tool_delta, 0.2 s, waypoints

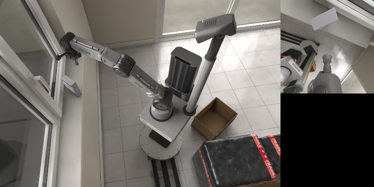R -438 950 821, -7 100 -1, -69 -4 72, 40. Base. Camera 2154, -3 85 53, 100 3 0

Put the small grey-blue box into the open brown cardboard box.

R545507523499502504500 B500500500
